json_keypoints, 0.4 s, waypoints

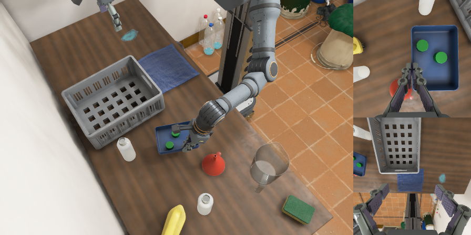R 608 26 388, 0 0 -100, 0 -100 0, 106. L 595 478 106, 36 -12 -93, -39 -92 -3, 2. Camera 816 830 1076, -23 -43 -87, -84 54 -4
{"right": {"points": [608.6, 26.0, 507.6, 608.3, 88.7, 387.5, 608.3, -37.2, 387.7]}, "left": {"points": [551.7, 492.6, 217.2, 590.4, 468.1, 105.8, 598.9, 488.3, 106.4]}}

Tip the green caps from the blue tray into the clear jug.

{"right": {"points": [608.5, 26.0, 507.7, 608.3, 88.8, 387.6, 608.3, -37.1, 387.7]}, "left": {"points": [542.6, 530.9, 272.7, 578.9, 511.4, 159.6, 587.8, 529.3, 161.1]}}
